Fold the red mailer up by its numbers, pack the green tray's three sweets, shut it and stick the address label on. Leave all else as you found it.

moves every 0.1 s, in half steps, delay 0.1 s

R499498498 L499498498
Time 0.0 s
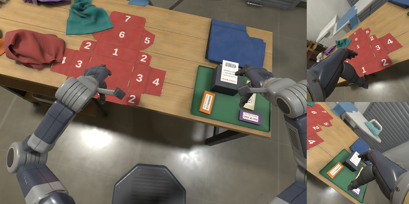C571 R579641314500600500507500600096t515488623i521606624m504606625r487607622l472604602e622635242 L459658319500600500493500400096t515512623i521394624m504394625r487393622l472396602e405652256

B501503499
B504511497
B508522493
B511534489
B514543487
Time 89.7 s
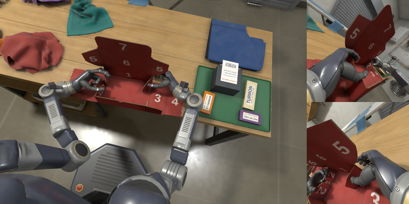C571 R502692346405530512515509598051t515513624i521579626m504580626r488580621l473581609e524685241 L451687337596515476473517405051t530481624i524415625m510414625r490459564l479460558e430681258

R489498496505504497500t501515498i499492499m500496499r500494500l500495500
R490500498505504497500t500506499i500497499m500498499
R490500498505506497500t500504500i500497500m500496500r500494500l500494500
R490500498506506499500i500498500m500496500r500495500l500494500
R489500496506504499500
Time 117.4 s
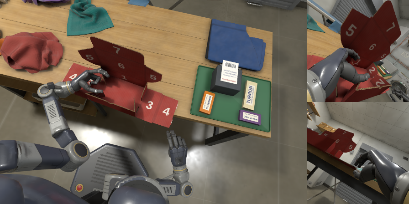C571 R525706283482529594494404528018t515532623i524564625m506566625r490540566l479539559e470688231 L450687336596515476473516405062t531491624i524415625m509412625r490459564l479460558e430682258

R493498508510504502500t500496501i500501501m500500501r500500501l500500501
R493500508510504502500l500500501
R493500508512504503500t499488503m500504502r500500502
R493500510511504504500
R494500516507502501500
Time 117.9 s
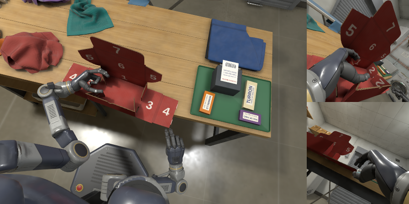C571 R523705285486518597498402518021t515529624i523565626m506565626r490540566l479539559e469688231 L450687336596515476473516405062t531491624i524415625m509412625r490459564l479460558e430681258

R496502524
R497502528
R497502528
R496500526
R497500523
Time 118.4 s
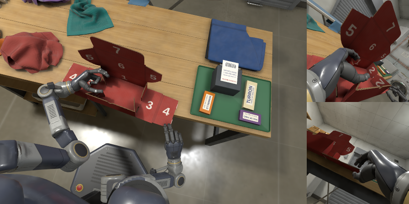C571 R521706292486517598498401517022t515528624i523565626m506565626r490540566l479539559e468688230 L450687336596515476473516405062t531491624i524415625m509412625r490459564l479460558e430681258

R499502516
hold
hold
Rt500505500i500494500m500495500
hold
Rt500505500i500493499m500494499
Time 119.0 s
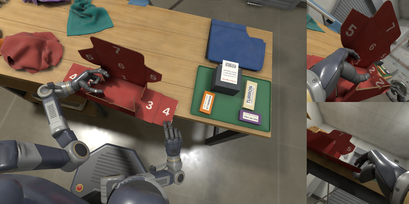C571 R521706294486517598498401517014t515532624i524561626m506562626r490540566l479539559e469688230 L450687336596515476473516405062t531491624i524415625m509412625r490459564l479460558e430681258

Rt500504500i500493499m500494499
Rt500504500i500494500m500495500
Rt500504500i500495500m500496500
Rt500504500i500501500m500501500
Rt500504500m500501500
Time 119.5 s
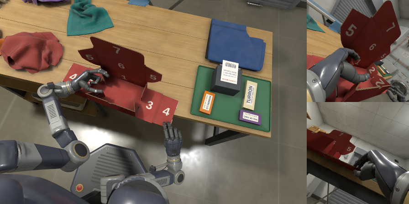C571 R521706294486517598498401516003t515538624i524556626m506556625r490540566l479539559e468688230 L450687336596515476473516405062t531491624i524415625m509412625r490459564l479460558e430681258

Rt500504500
Rt500503500i500498499 L504518500
R502500504t501513495i498491497m500493497r500500498l500500499 L504514500
R512500508500498500500t503526487i497485494m499486493r500500497l500500497 L504510500
R521500512500494500500t505535479i496480491m499482490r500500497 L504508498e508494503
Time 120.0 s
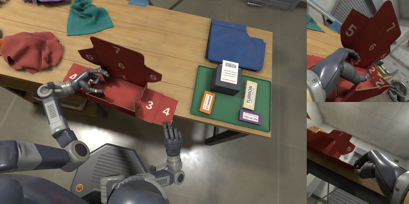C571 R522706294486517598498401517000t516542624i524555625m506556625r490540565l479539559e470688230 L450687336596515476473516405062t529491624i524415625m509413625r490459564l479460558e430681258

R528500513498494501500t504534480i496481491r500500497l501501497 L504508498r500500501
R530500513498494501500i497480491r500500497 L501510497
R532500512500494500500r500500497l501501498 L497512495
R534500511500496500500r500500497l500500498 L496512495
R532500512500496500500 L496512495
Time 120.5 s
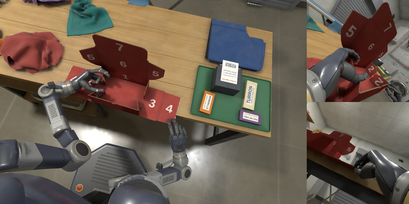C571 R527706298478517596497401516000t516542624i525554625m503554624r490540560l479540555e479691228 L451687336596515476473516405057t526486624i524415625m508414626r490459565l479460558e432680258

R532500512497494499500i494482492r500501497l500500498
R532500512497494499500
R532500512500496500500 L495514498
R525500506t501534480i493482491r499501499l500501499 L494514496
hold
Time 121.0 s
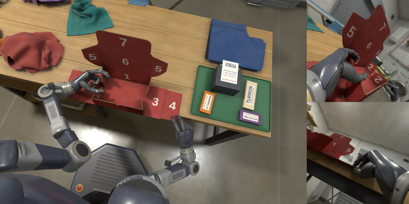C571 R533706302472517595496401516000t518542624i527554626m503554624r490541557l479541552e489692228 L450686335596514476473517405056t526486624i524415625m509414626r490459565l479460558e432680258

hold
Rt502534480i499480490r500501499l500501499
L496514500
hold
Rt500534480i496482491m502484491 L495516498496500500500
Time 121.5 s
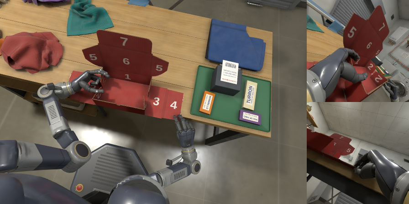C571 R534706302472517595496401516000t517542624i524554625m503554624r490542556l478542551e489692228 L450686335596515476473516405056t526486624i524415625m509414626r490459565l479460558e432680258

L493518494
L492520493494500501500
L492520493
R501502497 L492522493494500501500
R498502501t498527486i493486493m500489494 L492524493493500499500
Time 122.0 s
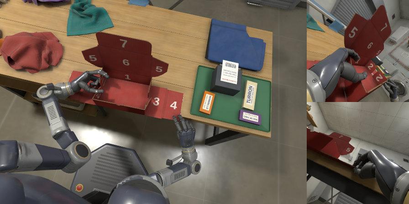C571 R534705302473517595496401516000t518542624i527553625m505554624r490542556l478542551e488692228 L449687334596515475473515405053t526482624i524415625m510414625r490459565l479460558e431681257

Rt499510496i497496498m500496498 L493522494493500499500
Rt500499500i501501500m500501500
Rt501498500i502502500m500502500
Rt500497500i502502500m500503500 L497522499
Rt500496500i501503500m500503500
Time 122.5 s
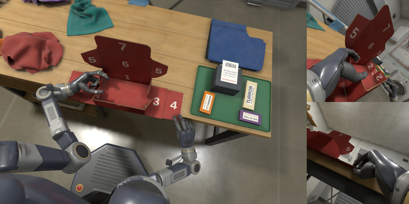C571 R534706302473517595496401516002t519539624i527556625m505556625r490542556l478542551e488692228 L449687334596515475473514405052t527482624i524415625m510414625r490459565l479460558e431681257

Rt498491500i500509499m501509500r500500503l501498502
Rt498492500i498509499m501507500r500499504l500499503
Rt497494500i498505500m501504500r500498507l500499504
Ri497501501m501500501r500500504l500499503
R498498496t499494501i498504501m501504501r500500503l501497504
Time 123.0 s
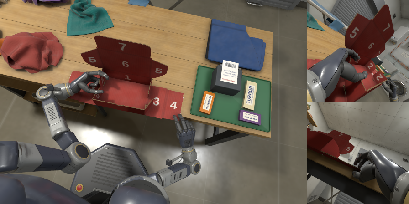C571 R534706302473517595496401516020t516530624i526565625m506564625r490541562l478541555e488692228 L449687334596515475473514405052t527482624i524415625m510414625r490459565l479460558e431681257

R504494476t499487500i498512500m500513500r500500502l501498503
R508488455497500499500t500481500i499519500m500519500r500500502
R492474453489500496500m500515500r500500502l500500502
R469458470480500496500
R458446513475500494500i500502500r500499501l500501501
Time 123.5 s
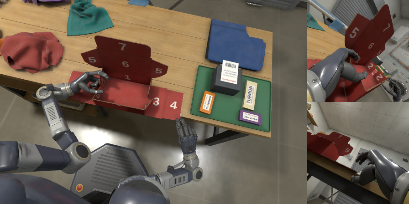C571 R532701293474525593494403524058t515510624i524584625m506584625r490541565l479538559e480691229 L450687334596515475473514405052t527482624i524415625m510414625r490459565l479460558e431681257

R454440554472500493500r500499501
R454436572472502493500
R456436576472502493500e464488493
R458438577472502493500
R462442579475502494500
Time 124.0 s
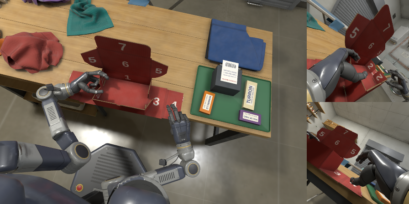C571 R522686308477548585488412547060t515509624i524584625m506584625r490540566l479539559e469688227 L449687334596515475473514405052t527482624i524415625m510414625r490459565l479460558e431681257

R471452581480502494500
R484466580484502494500
R491480557
R496492528497500499500
R497498512
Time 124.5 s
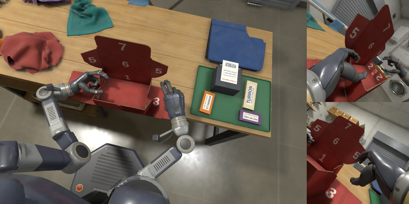C571 R516677325480561577486421559060t515509624i524584625m506584625r490540566l479539559e479690224 L449687334596515475473514405052t527482624i524415625m510414625r490459565l479460558e431681257

R498500505
hold
hold
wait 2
R498502501
hold
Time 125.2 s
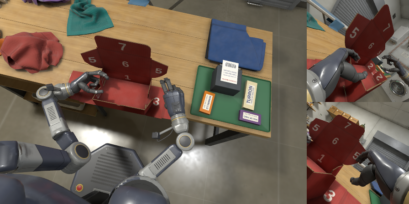C571 R516677326480561577486421559060t515509624i524584625m506584625r490540566l479539559e479690224 L449687334596515475473514405052t527482624i524415625m510414625r490459565l479460558e431681257

hold
hold
R496498520499500498500 L495520498491500500500
R495498542 L495520498489500501500
R499500551499502498500 L495520498487500501500
R504502551 L495518498487500501500
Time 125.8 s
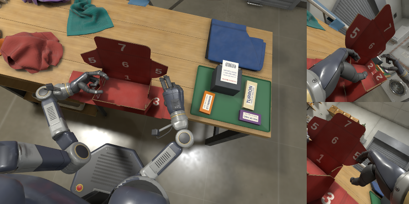C571 R516677332481562576485421560060t515509624i524584625m506584625r490540566l479539559e486691225 L449687333596515475473512404053t526483624i524415625m511415625r490459565l479460558e431681256

R506506550
R506512550
R504518551
R499520547m500502500
R499514527m500501500
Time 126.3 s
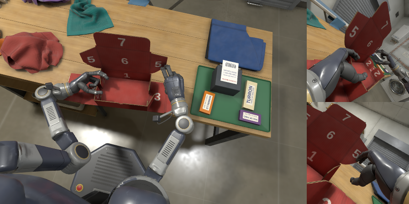C571 R517680345481562576485421560060t515509624i524584625m506584625r490540566l479539559e499692228 L449687333596515475473510404057t525486624i524415625m511413625r490459565l479460558e431681256

R498506510
hold
hold
hold
R499500494t500504500i500497500m500496500
R500494458t500505500i500498500m500498500
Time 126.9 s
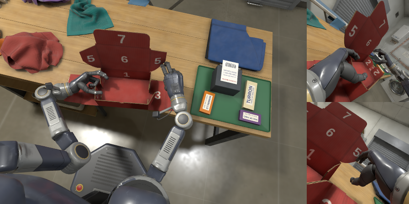C571 R517681347482561577485421560060t515510624i523584625m506585625r490540566l479539559e499692228 L449687333596515475473510404058t524486624i524415625m511413625r490459565l479460558e431681256

R500490419t500515499i500493500m500493499r500500498l500500498
R499490402496502500500t501525496i499488499m500488498r500500497l501500497 L497520499
R496496405491502500500t500497500i501500500m500499500r500500501l500500501
R491512423481508498500i501504500r500500502l500500502e414484500
R486526440472512497500e420480499
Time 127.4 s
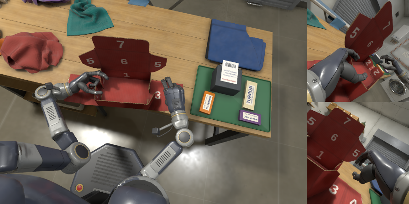C571 R517680325483565574486424563038t516523623i524576625m506577625r490540565l479539558e476690224 L449687333595515474473509404057t525486624i524415625m511414625r490459565l479460558e431681257

R481530449468514497500i500502500
R480534452465516496500
R481536454465516496500
R481534454465516496500
R481532458468514497500
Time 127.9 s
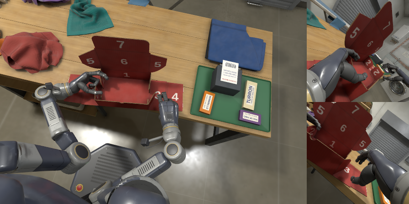C571 R513689311495584553495447584052t515513624i524580625m506580625r490540566l478539560e458682221 L449687333596515474473509404057t525486624i524415625m511414625r490459565l479460558e431681256

R485530463472512497500e456472490
R490520474481508498500e467478500
R494510487490504498500e478488506
R497504497496502500500e492496506
Re499500503
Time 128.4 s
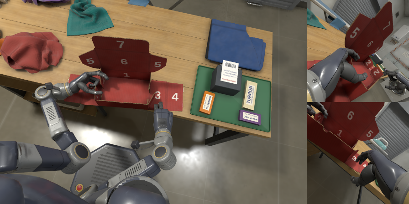C571 R510695302501593537501462593052t515513624i524580625m506580625r490540566l478539560e450677220 L449687333596515475473509404057t525486624i524415625m511414625r490459565l479460558e431681256

hold
hold
R506502528498490501500 L498520501490500498500
R510504550496482500500
R504510551496482500500 L500518500
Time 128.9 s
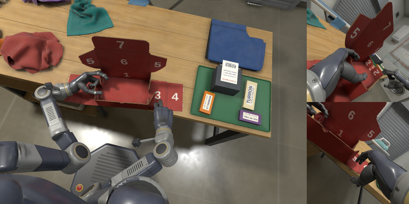C571 R511695308499593536496464593052t515513624i524580625m506580625r490540566l478539560e460683222 L449687333596514474473509404057t524486624i524415625m511414625r490459565l479460558e431681257

R491510542494488501500 L500518500489500501500
R473496532482496499500
R462482522472502497500t500502500
R457478516471506498500i500499500m500499500
R456482514473510499500t500504500i500496500m500496500
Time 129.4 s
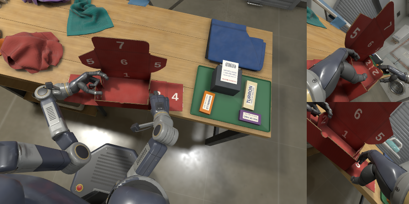C571 R504694315499598518492482598050t515514624i524580625m506580625r490540566l478539560e483691223 L449686333595515474473507404058t523487624i524415625m511415625r490459565l479460558e432681256

R459488508479512498500t500507500m500497500r500500499
R464492503487510500500t501517497i499493499m500493498r500500497l501500497
R470496503494508501500t502527494i499487498m500487497
R479498503498506501500t502527492i499485497m499485496r500500497
R483498501501504502500t502519494m499491498r500500497l501500498
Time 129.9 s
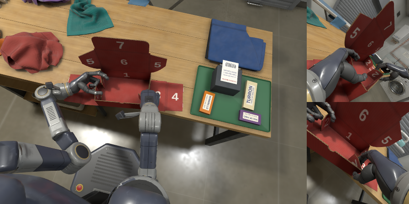C571 R496692315501600507501493600017t514534621i523567624m506566622r490540563l479539557e500692227 L449686333595515474473507404058t523487624i524415625m511415625r490459565l479460558e432681256

R483498501501504502500t503513496i500494499r500500497l500500498
R483498501t504505499i500498500m500501501r500500497l500500498
R486500502500502500500t504512497i500493499m500495500r500500497l500500498
R487500501500504500500t504511496l500501498
R487500501t504516494i499490498m500492498r500501498l500501498
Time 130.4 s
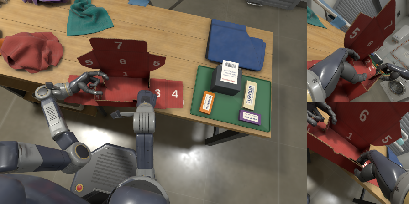C571 R494692314501600506505493600003t514541620i523559623m505559622r490540559l479540553e499692226 L449686333596515474473507404058t523487624i524415625m511414625r490459565l479460558e432681256

R487500501501502502500t505515494r500501498l500501498
R486500502t506518492i499491497m500494498
R483500501501500502500t506520490i499490496m500493497r499501499l500501499
R483500501500500500500t507522489
Rt507523488i499490495m500493496r500501499 L496518500
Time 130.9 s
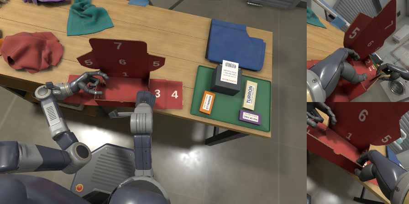C571 R493692314501600507507493600001t514542621i523558623m506557622r490541557l478541551e498692226 L449687333595515474473507404058t523487624i524415625m511414625r490459565l479460558e432681256

R488500503t508527487i498485495m499488495r500502499
hold
R488500503501498502500
Rt508527485m501488494
hold
